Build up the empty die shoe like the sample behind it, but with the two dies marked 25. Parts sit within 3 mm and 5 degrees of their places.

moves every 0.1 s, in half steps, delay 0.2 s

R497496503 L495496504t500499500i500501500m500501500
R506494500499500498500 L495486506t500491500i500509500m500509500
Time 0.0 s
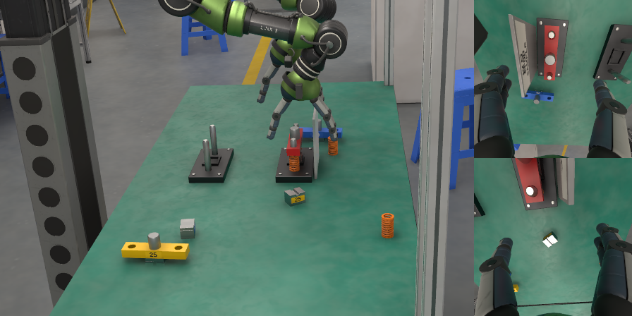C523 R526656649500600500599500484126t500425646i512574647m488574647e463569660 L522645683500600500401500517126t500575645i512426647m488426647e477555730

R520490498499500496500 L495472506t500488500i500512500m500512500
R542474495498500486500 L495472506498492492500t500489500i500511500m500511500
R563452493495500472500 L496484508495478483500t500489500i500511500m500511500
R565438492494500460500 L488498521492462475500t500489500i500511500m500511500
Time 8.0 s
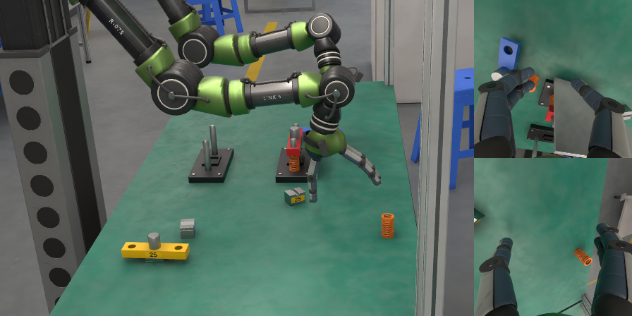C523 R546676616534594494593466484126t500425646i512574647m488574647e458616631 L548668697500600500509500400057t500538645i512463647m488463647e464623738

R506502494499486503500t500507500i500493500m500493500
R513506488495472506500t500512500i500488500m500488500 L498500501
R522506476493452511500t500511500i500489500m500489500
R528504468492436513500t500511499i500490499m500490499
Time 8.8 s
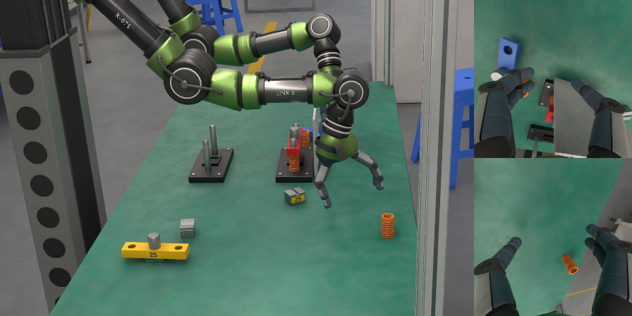C523 R551677611528596501594473518098t500442646i512557647m488557647e467609629 L548669697500600500509500400057t500538645i512463647m488463647e464623738

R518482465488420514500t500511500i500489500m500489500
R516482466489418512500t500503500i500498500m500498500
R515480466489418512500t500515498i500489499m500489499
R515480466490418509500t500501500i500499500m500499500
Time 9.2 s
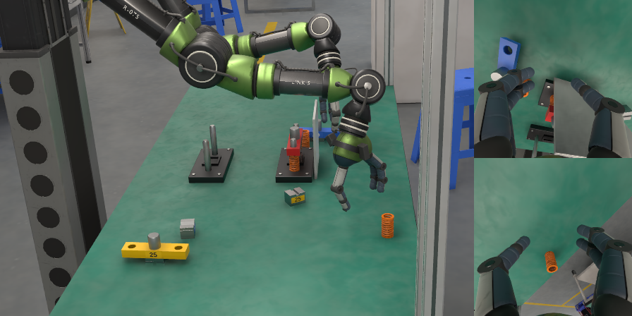C523 R554676605517598506578483560070t500456646i512543647m488543647e475600628 L548669697500600500509500400057t500538645i512463647m488463647e464623738

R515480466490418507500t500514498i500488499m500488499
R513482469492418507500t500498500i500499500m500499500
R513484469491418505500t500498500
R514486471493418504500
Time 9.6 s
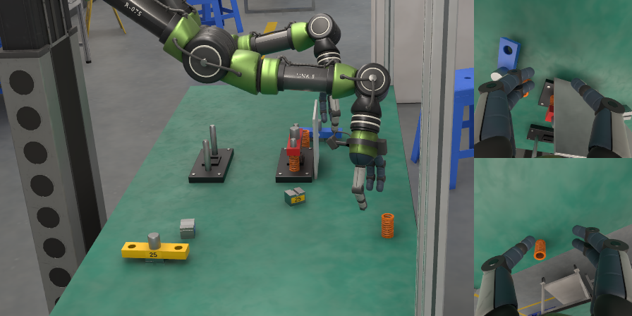C523 R557673599508600506542491590056t500464645i512537647m488537647e476598627 L548669697500600500509500400057t500538645i512463647m488463647e464623738

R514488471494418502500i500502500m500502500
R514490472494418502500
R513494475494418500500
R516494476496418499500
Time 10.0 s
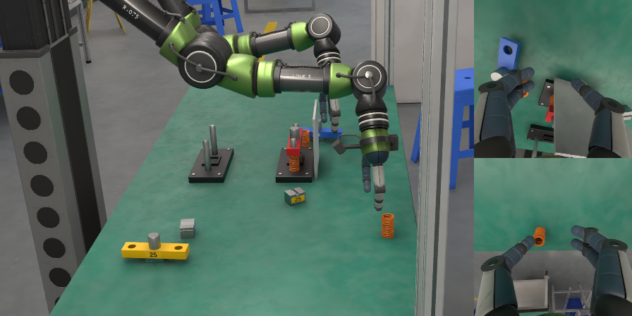C523 R560670594502600505495495600057t500462645i512536646m488536646e474601626 L548669697500600500509500400057t500538645i512463647m488463647e464623738

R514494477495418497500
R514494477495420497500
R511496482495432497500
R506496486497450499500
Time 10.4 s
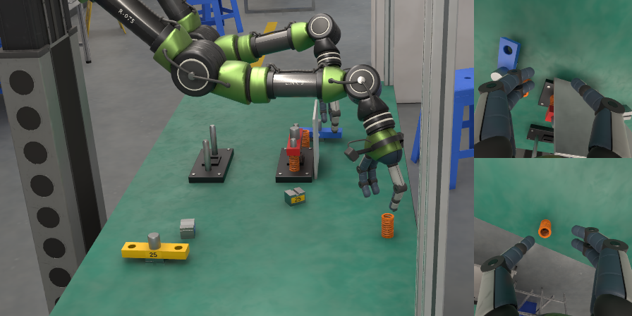C523 R563670590499600503450497587057t500462645i512537646m488537646e470605624 L548669697500600500509500400057t500538645i512463647m488463647e464623738

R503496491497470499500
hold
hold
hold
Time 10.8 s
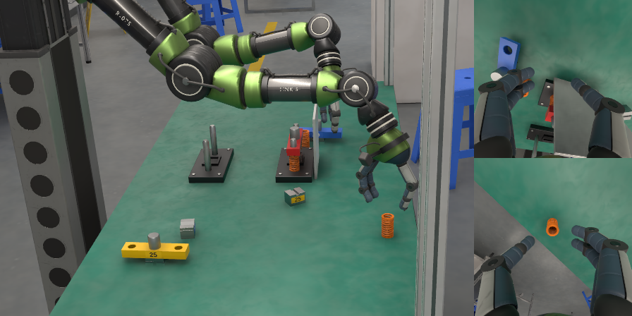C523 R565669587499600500424500565057t500462645i512537646m488537646e468606622 L548669697500600500509500400057t500538645i512463647m488463647e464623738

hold
L504492513499488503500
L506486525499476504500
L500484546497458505500
L486486561497444505500
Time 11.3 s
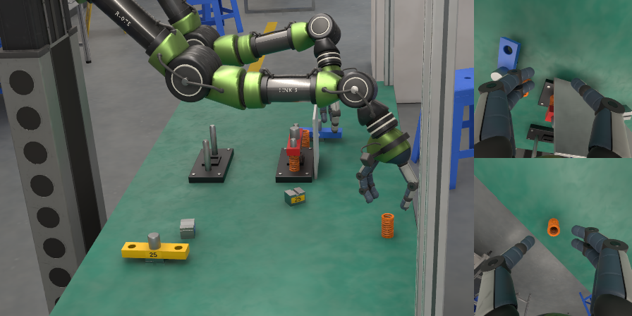C523 R565669587500600500423500564057t500462645i512537646m488537646e468606622 L549669698499600500511500401057t500538645i512463647m488463647e464623738

L466492567499434503500
L449498564500430500500
L434504550501430497500
L426510531503432495500
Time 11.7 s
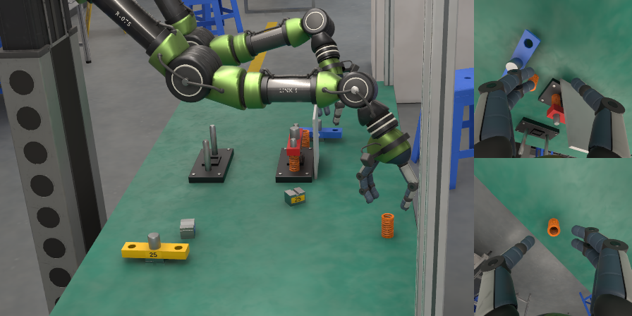C523 R565670587500600500423500564057t500462645i512537646m488537646e468606622 L547666706497600498538500408057t500538645i512463647m488463647e459626741

L432514509505446494500
L444514494505460496500
L464508490503478497500
hold
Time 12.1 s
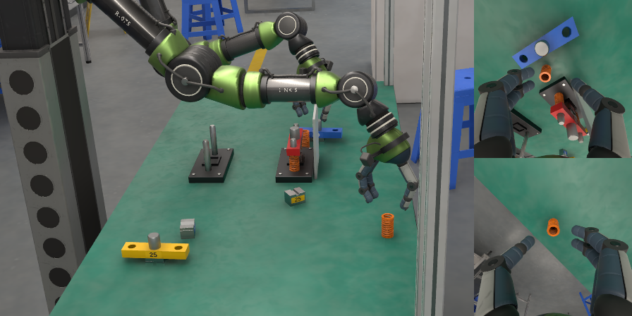C523 R565669587500600500423500564057t500462645i512537646m488537646e468606622 L536668713499600499571500429057t500538645i512463647m488463647e442631745

hold
L498500501
hold
hold
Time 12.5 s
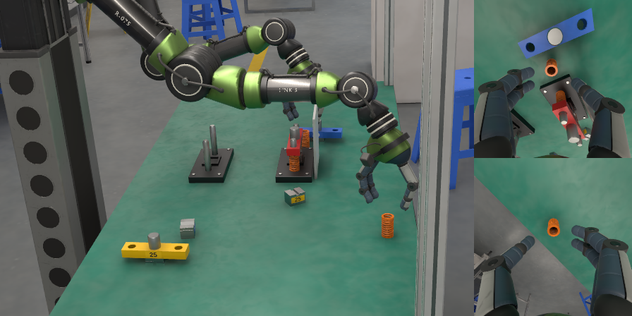C523 R565670587500600500423500564057t500462645i512537646m488537646e468606622 L532669711500600500577500436057t500538645i512463647m488463647e436632745

L498506501500490500500t500495500i500505500m500505500
L499514503500482500500
L499528503501478502500t500495500i500505500m500505500
L499540503501478502500t500495500i500505500m500505500
L498552501t500495500i500505500m500505500
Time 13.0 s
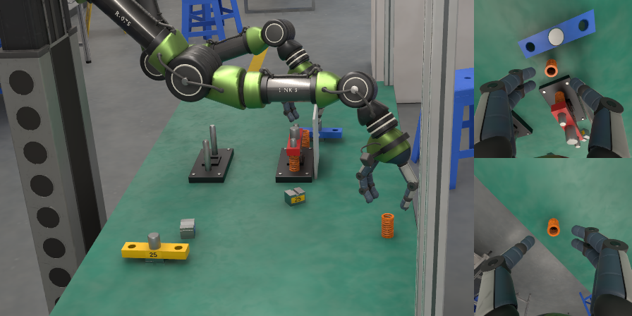C523 R565669587500600500423500564057t500462645i512537646m488537646e468606622 L532670712500600500580500440051t500534645i512466647m488466647e436632745

L498558501t500495500i500505500m500505500
L498550501t500495500i500505500m500505500
L498538501t500495500i500505500m500505500
L498522501t500495500i500505500m500505500
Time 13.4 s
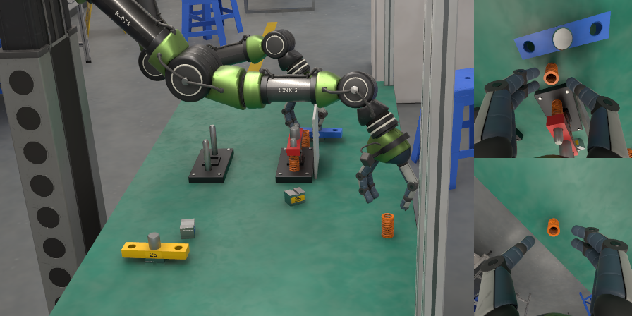C523 R565669587500600500423500564057t500462645i512537646m488537646e468606622 L532678712499600500585501448040t500529645i512472647m488472647e435632745

Lt500495500i500505500m500505500
Lt500495500i500505500m500505500
Lt500495500i500505500m500505500
Lt500495500i500505500m500505500
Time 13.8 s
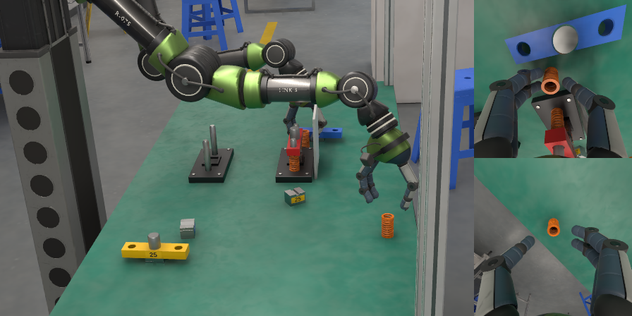C523 R565669587500600500423500564057t500462645i512537646m488537646e468606622 L532683712499600500585501448026t500522645i512478647m488478647e434632745

Lt500495500i500506500m500505500
Lt500499500i500501500m500501500
Lt500496498i500504498m500504498
Lt500491496i500508497m500508497
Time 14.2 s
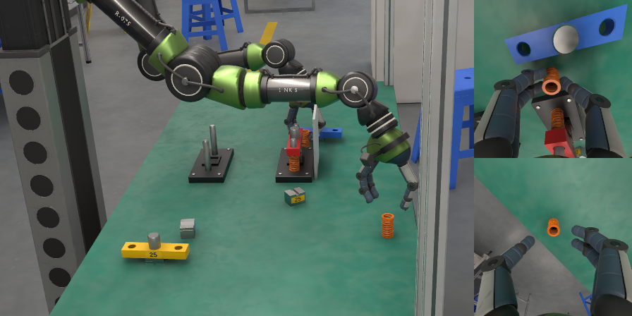C523 R565669587500600500423500564057t500462645i512537646m488537646e468606622 L532683712499600500585501448019t500518646i512482647m488482647e434632745

Lt500487495i500510496m500510496
hold
Li500510497
hold
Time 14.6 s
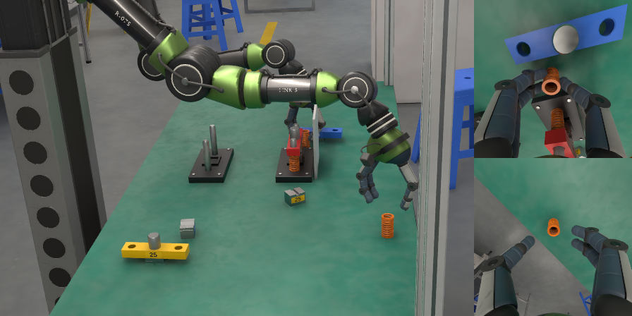C523 R565670587500600500423500564057t500462645i512537646m488537646e468606622 L532683712499600500585501448016t500516645i512483647m488483646e434632745

Li500511496
L498490501
L498476501
L490452507497504499500
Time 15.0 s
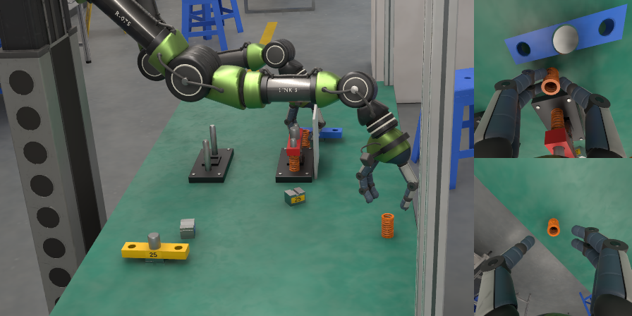C523 R565669587500600500423500564057t500462645i512537646m488537646e468606622 L532683712499600500585501448016t500516645i512483647m488484646e434632745

L472426517493512498500
L444412515493524498500
L415412501496534499500
L395424478500542500500
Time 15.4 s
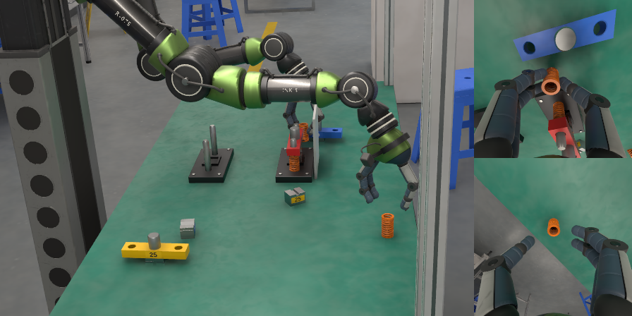C523 R565670587500600500423500564057t500462645i512537646m488537646e468606622 L531677713500600499584499446016t500516645i512483647m488484646e433633746

L388436455502546499500
L386448437503548501500
L382456424503550501500
L380462416503552501500
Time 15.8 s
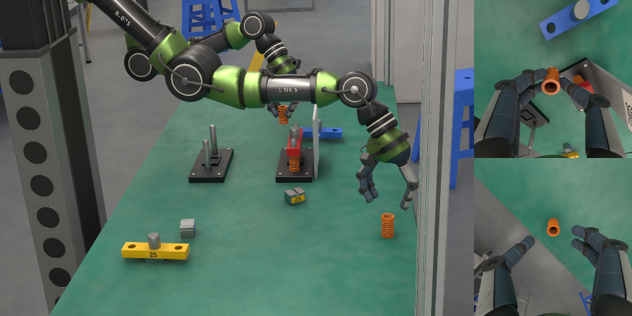C523 R565669587500600500423500564057t500462645i512537646m488537646e468606622 L516663710501600498570498429016t500516645i512483647m488484646e424633749

L378466410503554501500
L379470408501554502500
L379472406501556502500
L379478408501556502500
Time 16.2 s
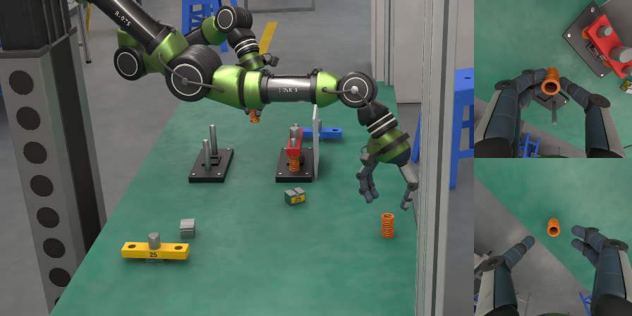C523 R565670587500600500423500564057t500462645i512537646m488537646e468606622 L496657697501600500547499412016t500516645i512483646m488484646e417633752

L382486409502558499500
L398496423502556499500
L426506443502548499500
L454512466501534502500
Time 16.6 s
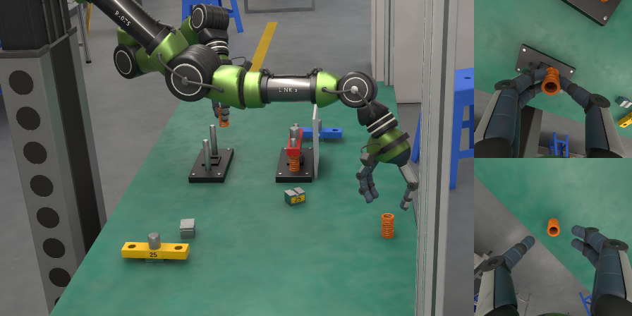C523 R565669587500600500423500564057t500462645i512537646m488537646e468606622 L477653682501600501517501401016t500516645i512483646m488484646e417633754

L478510482499520503500
hold
L496500499
hold
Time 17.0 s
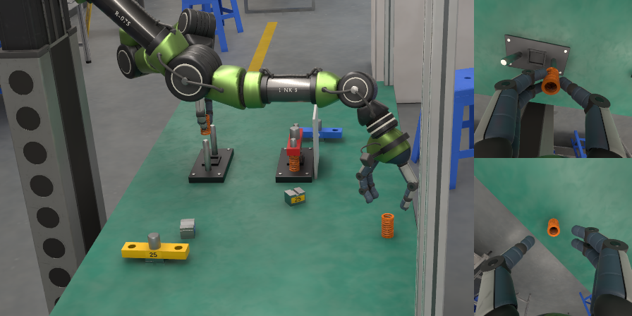C523 R565669587500600500423500564057t500462645i512537646m488537646e468606622 L467654674502600502494502400016t500516645i512483646m488484646e419633754

hold
hold
L498508501499500498500
L498518501501500497500
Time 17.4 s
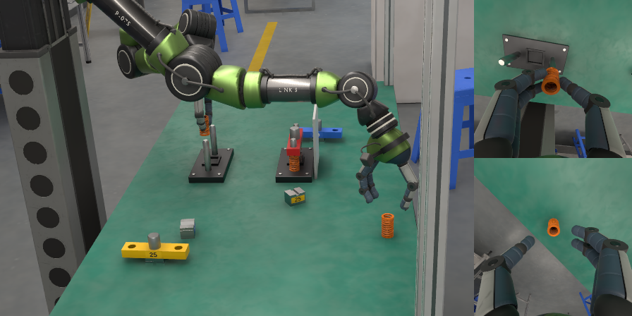C523 R565669587500600500423500564057t500462645i512537646m488537646e468606622 L467654674501600501493501400016t500516645i512483646m488484646e419633754

L498526501
L498526501
L498528501
L498534501
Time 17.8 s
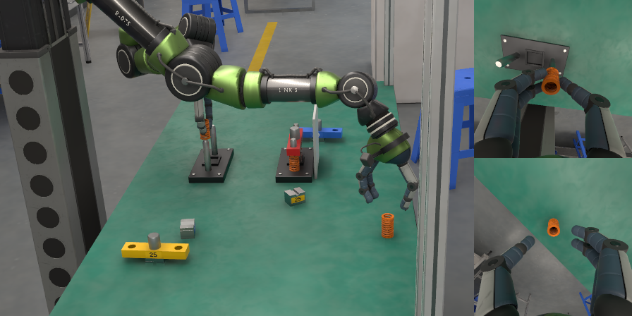C523 R565669587500600500423500564057t500462645i512537646m488537646e468606622 L467658674502600502493502400016t500516645i512483646m488484646e418633755

L496548501
L498560501
L498568501
L499570503
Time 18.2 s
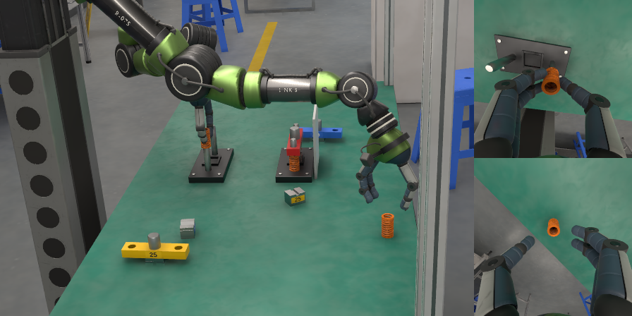C523 R565669587500600500423500564057t500462645i512537646m488537646e468606622 L467664674502600502493502400016t500516645i512483646m488484646e417633756

L499560503
L499548503
L498532501
L498522501
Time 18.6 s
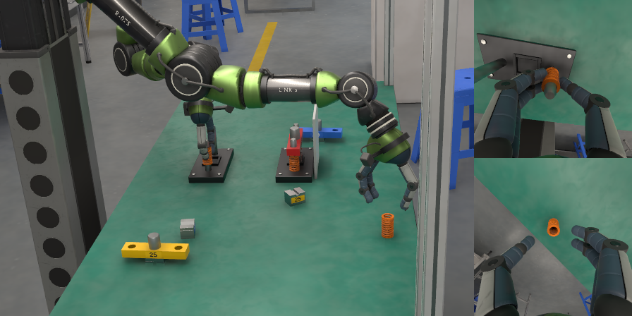C523 R565669587500600500423500564057t500462645i512537646m488537646e468606622 L467676674502600502493502400015t500516645i512483647m488484646e415632759

hold
hold
hold
hold
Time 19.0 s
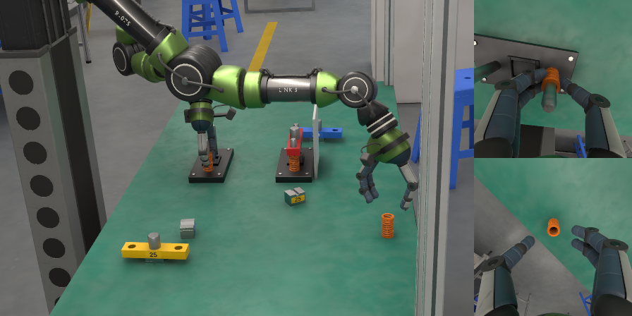C523 R565669587500600500423500564057t500462645i512537646m488537646e468606622 L467679674502600502493502400015t500516645i512483647m488484646e415632759

L498500501t500495498i500506498m500504499
L498502501t500501500i500501500m500501500
Lt500501500i500498500m500499500
Lt500502500i500497500m500497500
Lt500503500i500496500m500496500
Lt500507500i500494500m500493500
Lt500507500
hold
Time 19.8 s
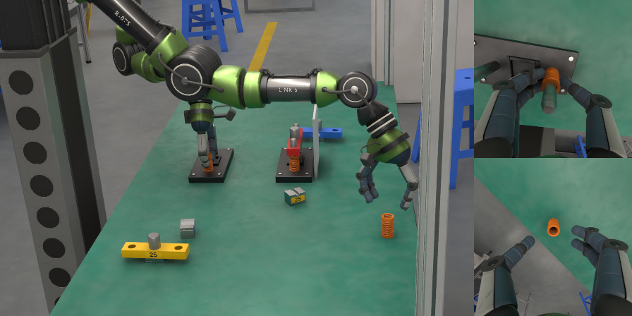C523 R565669587500600500423500564057t500462645i512537646m488537646e468606622 L467679674502600502493502400022t500519645i512480647m488481646e415632759

L499494503t500506501i500496500m500495500
L499480503t500512501i500488500m500488500
L499460503t500518500i500483500m500483500
L498434501
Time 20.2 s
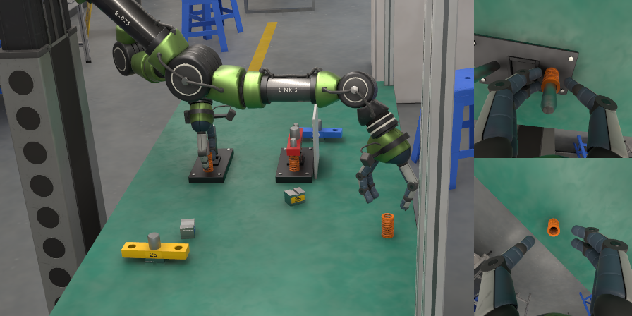C523 R565669587500600500423500564057t500462645i512537646m488537646e468606622 L467679674502600502493502400034t500526645i512474647m488474647e415632759

L499416503500498500500m500491500
L504406511498490501500t500503500
L512410532494478502500i500498500
L528426569495464504500
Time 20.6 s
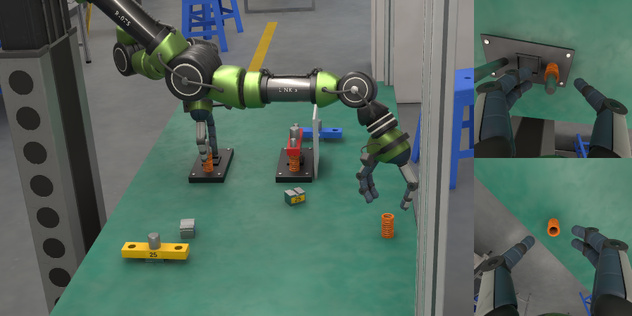C523 R565669587500600500423500564057t500462645i512537646m488537646e468606622 L467670674502600501493501400067t500543645i512459647m488459647e416633758

L541448605495452504500
L550468633497446503500
L555484648499444503500
L555494657503442501500
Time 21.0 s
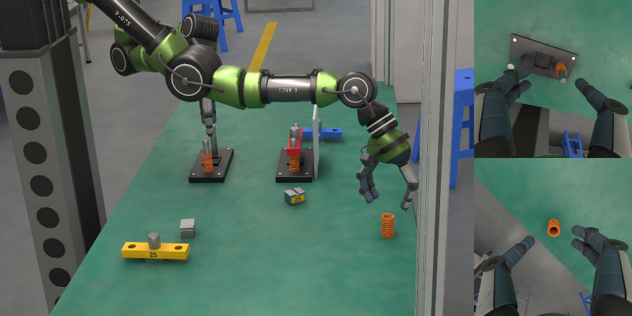C523 R565670587500600500423500564057t500462645i512537646m488537646e468606622 L471657683500600498510498401070t500544645i512457647m488457647e413632760

L556502661504440501500
L557504662504438501500
L557506662504438501500
L555506663506436498500
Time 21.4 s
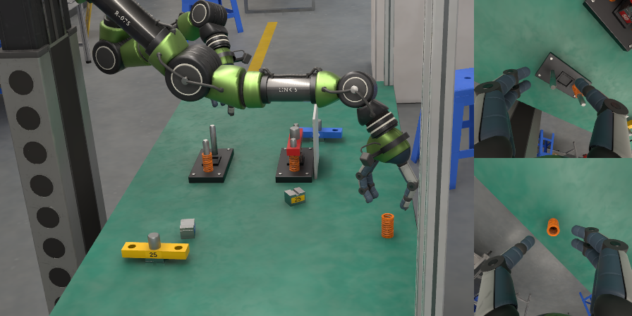C523 R565669587500600500423500564057t500462645i512537646m488537646e468606622 L481655708499600497542498409070t500544645i512457647m488457647e400630760

L550506654506438498500
L539504630506448498500
L528504598504462499500
L514502558504478499500
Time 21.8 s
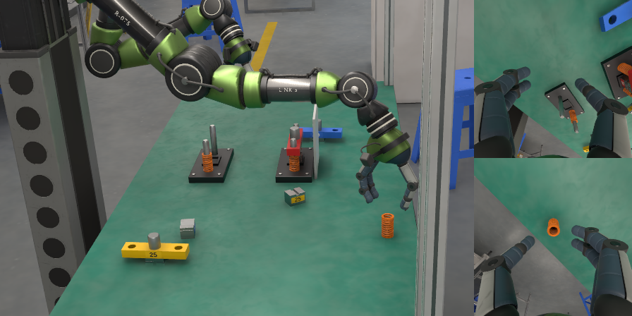C523 R565669587500600500423500564057t500462645i512537646m488537646e468606622 L490656734500600498572499430070t500544645i512457647m488457647e396629750

hold
hold
hold
hold
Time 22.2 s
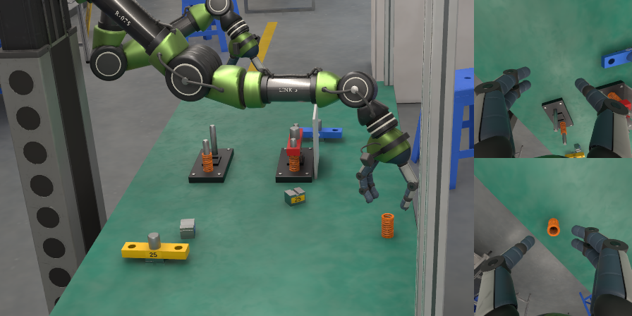C523 R565669587500600500423500564057t500462645i512537646m488537646e468606622 L494656747500600500583500444070t500544645i512457647m488457647e399630745

R501518502500494500500t500502500i500499500m500499500
R503538503500490500500t500505500i500495500m500495500
R503556501502490499500
R501562502t500505500i500495500m500495500
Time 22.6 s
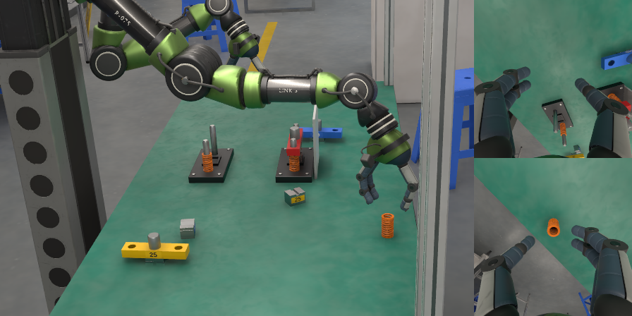C523 R565671587500600500422500563056t500463645i512536646m488536646e468606622 L494656747500600500583500444070t500544645i512457647m488457647e399630746

R498556501t500505500i500495500m500495500
R498540501499500498500t500505500i500495500m500495500
R498522501t500505500i500495500m500495500
Rt500505500i500495500m500495500
